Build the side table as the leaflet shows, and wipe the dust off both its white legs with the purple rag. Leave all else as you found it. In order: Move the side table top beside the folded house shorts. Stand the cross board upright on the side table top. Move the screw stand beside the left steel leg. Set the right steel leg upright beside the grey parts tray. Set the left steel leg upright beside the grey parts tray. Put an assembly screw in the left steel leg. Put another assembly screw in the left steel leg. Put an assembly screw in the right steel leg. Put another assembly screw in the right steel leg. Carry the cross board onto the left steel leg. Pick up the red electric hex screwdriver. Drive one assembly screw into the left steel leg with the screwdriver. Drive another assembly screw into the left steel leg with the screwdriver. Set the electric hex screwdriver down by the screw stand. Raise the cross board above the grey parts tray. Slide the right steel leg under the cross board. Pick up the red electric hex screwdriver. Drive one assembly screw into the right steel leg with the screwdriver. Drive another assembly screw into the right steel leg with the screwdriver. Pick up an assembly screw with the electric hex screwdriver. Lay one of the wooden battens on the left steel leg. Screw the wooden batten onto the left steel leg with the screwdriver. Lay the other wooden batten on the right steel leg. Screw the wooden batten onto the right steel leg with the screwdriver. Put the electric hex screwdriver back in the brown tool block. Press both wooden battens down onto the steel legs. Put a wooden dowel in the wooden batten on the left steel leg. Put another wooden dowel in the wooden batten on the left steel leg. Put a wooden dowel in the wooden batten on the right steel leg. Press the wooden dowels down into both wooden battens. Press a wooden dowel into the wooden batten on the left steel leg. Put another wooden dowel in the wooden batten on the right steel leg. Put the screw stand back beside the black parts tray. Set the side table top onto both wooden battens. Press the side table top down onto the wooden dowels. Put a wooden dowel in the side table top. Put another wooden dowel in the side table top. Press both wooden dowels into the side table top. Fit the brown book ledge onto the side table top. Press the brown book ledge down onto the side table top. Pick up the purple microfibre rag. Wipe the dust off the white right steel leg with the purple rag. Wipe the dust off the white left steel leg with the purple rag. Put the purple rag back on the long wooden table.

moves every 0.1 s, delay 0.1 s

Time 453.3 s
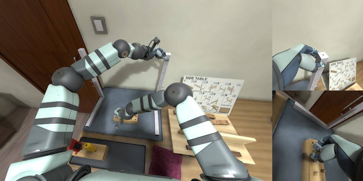C548 R470661327500600500429500570014t512525604i520552606m505552605r492534555e539564302 L544566371588547490488500401019t513478604i520446606m505446605r492464547e442555311 E506548

Rt500505500i500494500m500495500
R500500499i500494500m500495500
Rt500505500i500494500m500495500
Rt500501500i499497500m500498500
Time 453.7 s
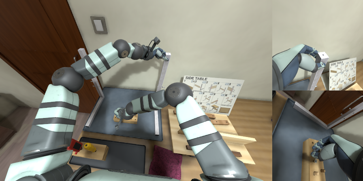C548 R470661327500600500429500570004t512529605i520546606m505546606r492534555e539564302 L544566371588547490488500401019t513478604i520446606m505446605r492464547e442555311 E506548

Rt501506498i499498498m500498498r500500499
R501499499t502510496i499497497m500496497r500500497
R501496499i499497498
R501490499i499497499m499496498 Lt507452469m499523488
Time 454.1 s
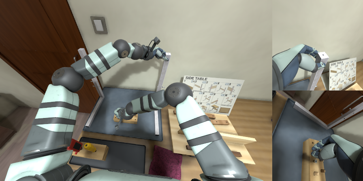C548 R470661327500600500429500570000t513531604i520543605m505545605r492534554e539564302 L544566371588547490488500401019t513478604i520446606m505446605r492464547e442555311 E506548

R501484499t500506498i499496499r500500498
R501475499r500500498
R504468500499500501500m500497499r500500498
R515467502498503504500
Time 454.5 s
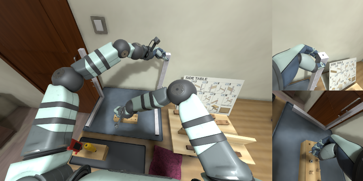C548 R471652327500600500429500570000t513534603i520543605m504544604r492534551e541556301 L544566371588547490488500401019t512478604i519446606m504446605r492464547e442555311 E506548

R528470504497505508500r500500498
R542475507496507512500
R554479510495509514500e573499495
R558482510494510515500r500501498
